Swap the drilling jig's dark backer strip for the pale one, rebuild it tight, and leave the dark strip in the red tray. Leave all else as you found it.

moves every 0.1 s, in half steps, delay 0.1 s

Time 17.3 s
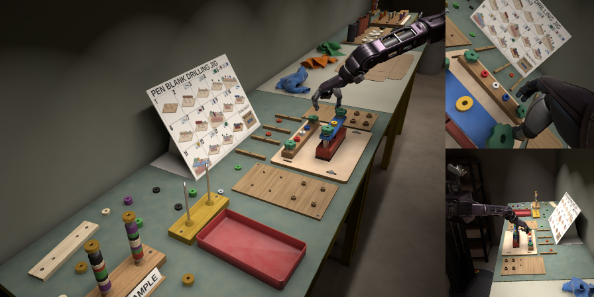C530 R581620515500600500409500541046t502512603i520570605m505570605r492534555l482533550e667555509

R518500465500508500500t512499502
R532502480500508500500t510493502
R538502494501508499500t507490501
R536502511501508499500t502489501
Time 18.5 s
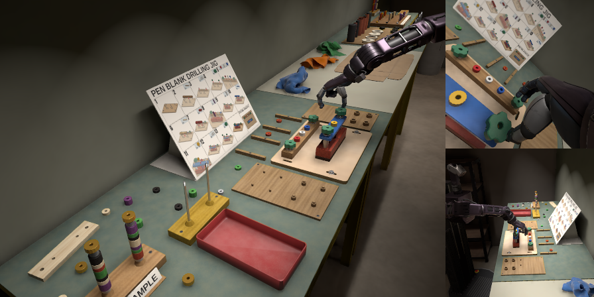C530 R586620518500600500414500552057t507501604i520570605m505570605r492534555l482533550e670555509

R478498467500508500500t508510501
R495498461500508500500t512505502
R512500463503508500500t513499502
R530500473503508500500t511494501
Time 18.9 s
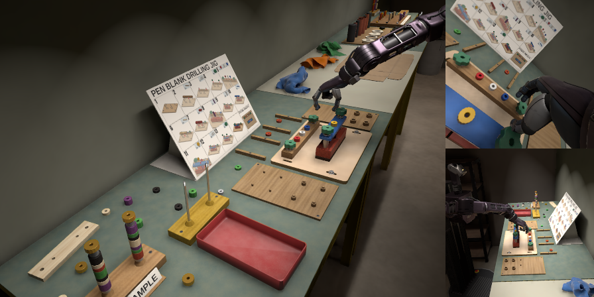C530 R581619513500600499417500556039t509519604i520570605m505570605r492534555l482533550e665553508

R537502485500508500500t506491501
R537502504500508500500t502489501
R532502518500508500500t497489500
R521500530t495491500
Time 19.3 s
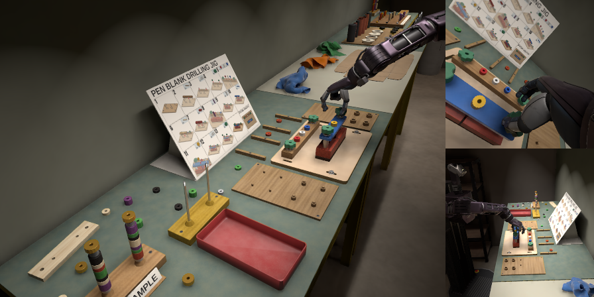C530 R587619510500600499419500559044t520513605i520570605m505570605r492534555l482533550e669552508

R512500535501506499500t494495500
R500500533501506499500t493499500
R494498524t492504500
R502498518501502501500t491508500e504494498
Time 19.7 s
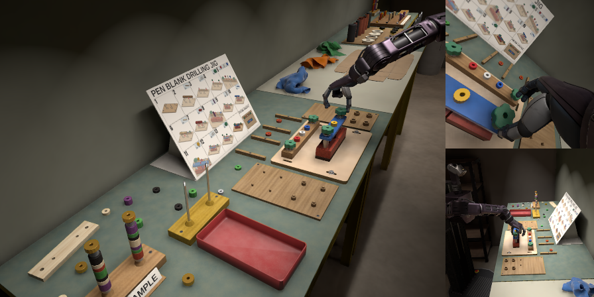C530 R590620517500600499422501563058t517499604i520570605m505570605r492534555l482533550e672553509

R516498512t493510500e518496500
R528500490t496510500e527496500
R529500464t501504500
R510498450t503501500
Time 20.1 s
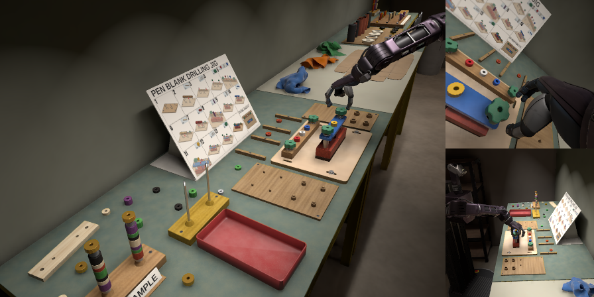C530 R593620517499600500422500563048t509509604i520570605m505570605r492534555l482533550e675553509

R486498450
R481500467t502499500
hold
hold
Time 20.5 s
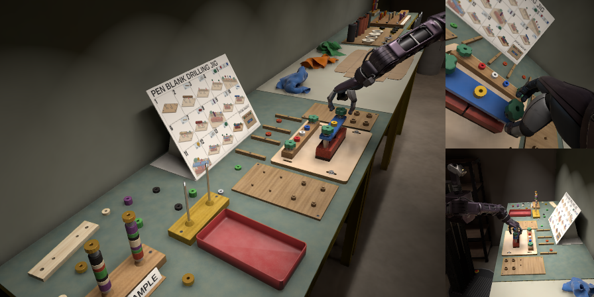C530 R592619510500600500422500563048t512509604i520570605m505570605r492534555l482533550e673552508

hold
hold
R497498497501530499500t500506500i500494500m500494500
R497498497501556499500t500512500i500488500m500488500
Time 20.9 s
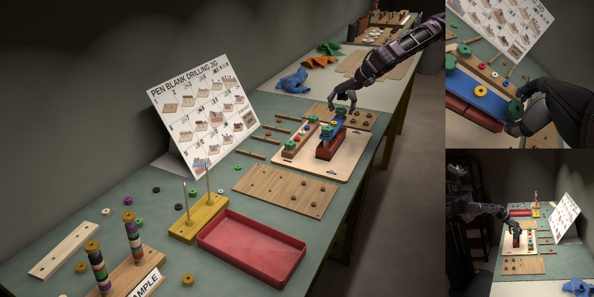C530 R592620510500600500423500564048t512509604i520570605m505570605r492534555l482533550e673552508

R497498497500554500500t500512500i500488500m500488500e456488490
R500500497500536500500t500502500i500498500m500498500
Rt500503499i499499499m500499499r500500499l500500499
R503500497501502499500t501509498i499497499m500496498r500500497l500500498
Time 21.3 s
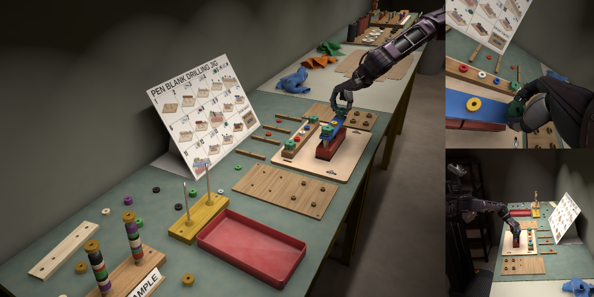C530 R592619510500600500448500585031t512518604i520560605m505562606r492534555l482533550e666550507

R500498497500480500500t501511498m500494498l501500498
R500496497500460500500t500506499i500497500m500496499l501500498
R500496497500448500500t500508499i500496500m500494499r500500498l501501498
R500496497500448500500i500495499r500500498
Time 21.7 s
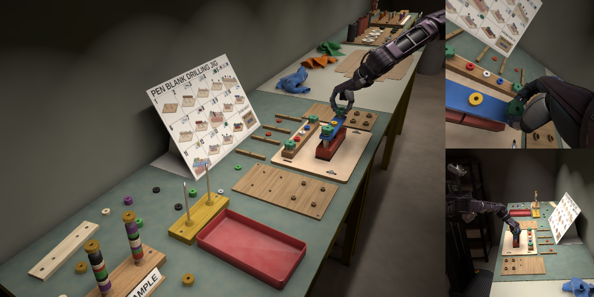C530 R592619510500600500434500575028t514520604i520559605m505561605r492534552l483533548e668551507

R499494499500466500500t499510498m500492498r500500498l500500498
R500492497t498509498i499496499m500494498r500500498l500500498
R500492497m500494498r499500498
Rt498511497i499496499m500493498r499500498l500500498
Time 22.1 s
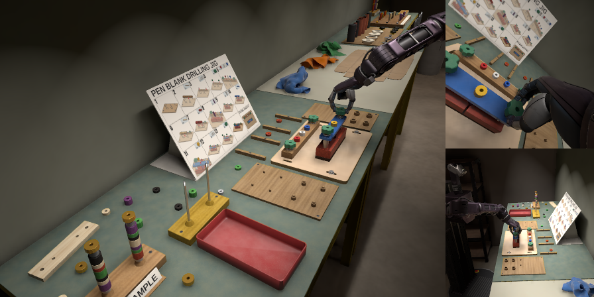C530 R592619510501600500420501560027t514520604i520558605m505561605r492534550l482533545e673552508

Rt498513497i499495499m500492498r500501498l500501498
hold
Rt498515496i499493498m500490497r500501499
Rt499508498i500497499m500495498
R499494499t500499500i500501500m500501500r500499501l500499501
R492496500t500498500i500503500m500503500
R483502504t500496500i500505500m500505500
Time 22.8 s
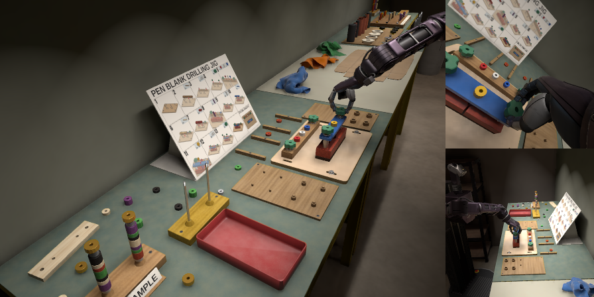C530 R592619510500600500420501561028t514519605i520558605m505561606r492535548l482534543e673552508

R483508507500502500500t499492500i500511500m500509500r500500501l500500501
R492506512500506500500t499493499r500500503l500500501e491498498
R502502518500514500500t499496499r500499503l500500503
R507500525500522500500r500499503l500500503
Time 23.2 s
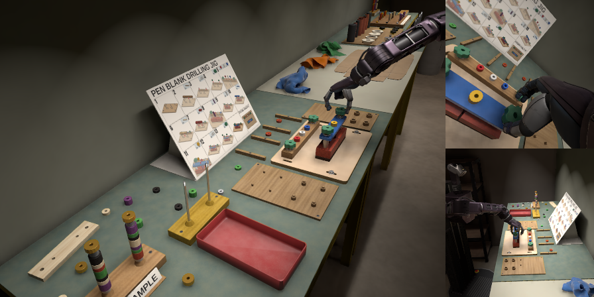C530 R589619512500600500422500563050t514506604i520568605m505570606r492534550l482533545e671552508

R507500528500526500500r500501503
R503500530500528500500t497504500r500501503
R494500524500528500500t499505500l500500501
R485500519501528499500r500500502l501499502
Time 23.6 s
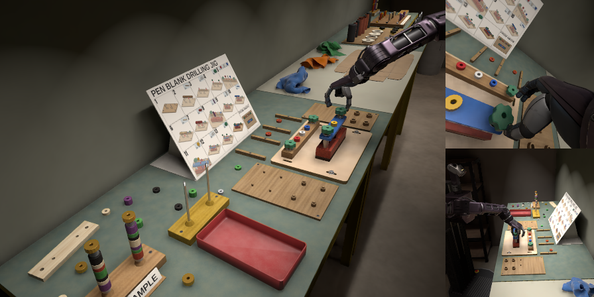C530 R591619517500600499433500574052t512505604i520569605m505570606r492534554l482533548e670552508

R484498512503524500500t501504501
R486498506501518501500t503504501
R495500506500512500500t504503501l500500501
R506500514t505501500
